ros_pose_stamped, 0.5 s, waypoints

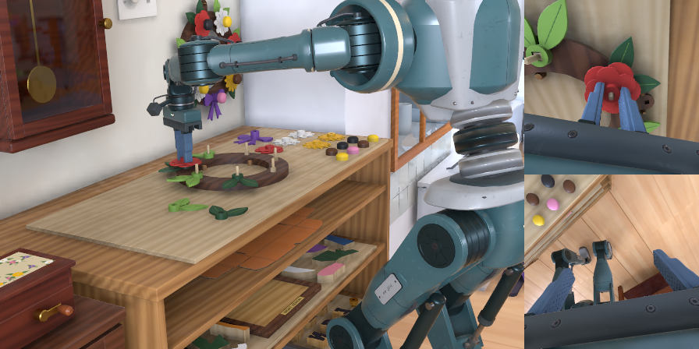R 328 -256 273, 0 0 -100, 0 -100 0, 110. L 558 341 56, 0 -1 -100, 100 1 0, 22. Base. Camera -933 1121 492, 80 -54 -28, -57 -82 -4
right_pose: {position: {x: 0.3284, y: -0.2556, z: 0.2728}, orientation: {x: -1.000, y: 0.000, z: 0.000, w: 0.000}}
right_gripper: {position: 0.1100}
left_pose: {position: {x: 0.5584, y: 0.3408, z: 0.0561}, orientation: {x: 0.702, y: 0.712, z: -0.001, w: 0.003}}
left_gripper: {position: 0.0215}
base: {forward: 0.0000, left: 0.0000, turn_left: 0.000}

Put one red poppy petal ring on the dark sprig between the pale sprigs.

right_pose: {position: {x: 0.3285, y: -0.2554, z: 0.2727}, orientation: {x: -1.000, y: 0.000, z: 0.000, w: 0.000}}
left_pose: {position: {x: 0.5584, y: 0.3407, z: 0.0552}, orientation: {x: 0.702, y: 0.712, z: -0.001, w: 0.003}}
left_gripper: {position: 0.0365}
